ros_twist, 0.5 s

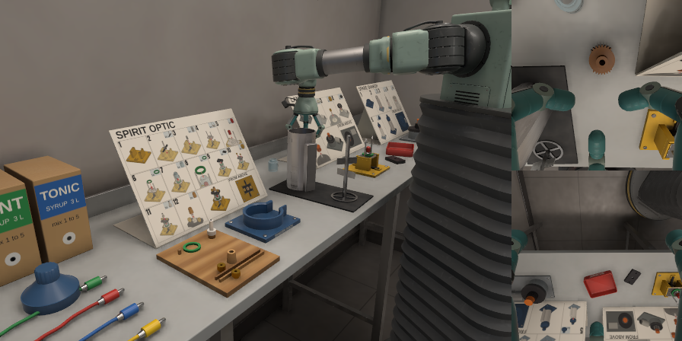R 393 -382 372, 0 0 -100, 0 100 0, 142, tips 0 -82 147, 71 41 147, -71 41 147. L 526 305 136, 0 0 -100, 88 -48 0, 46, tips 0 31 133, 27 -16 133, -27 -15 133. Base. Camera -671 910 458, 90 -31 -32, -33 -94 -1

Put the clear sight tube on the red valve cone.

right_twist: {linear: {x: 0.001, y: 0.001, z: 0.000}, angular: {x: 0.00, y: 0.00, z: 0.00}}
right_gripper: {position: 0.142}
right_thumb: {thumb_x: 0.000, thumb_y: 0.000, thumb_z: 0.000}
right_index: {index_x: 0.000, index_y: 0.000, index_z: 0.000}
right_middle: {middle_x: 0.000, middle_y: 0.000, middle_z: 0.000}
left_twist: {linear: {x: 0.127, y: 0.146, z: -0.088}, angular: {x: -0.01, y: 0.01, z: 0.01}}
left_gripper: {position: 0.046}
left_thumb: {thumb_x: 0.000, thumb_y: 0.000, thumb_z: 0.000}
left_index: {index_x: 0.000, index_y: 0.000, index_z: 0.000}
left_middle: {middle_x: 0.000, middle_y: 0.000, middle_z: 0.000}
cmd_vel: {linear: {x: 0.000, y: 0.000}, angular: {z: 0.000}}
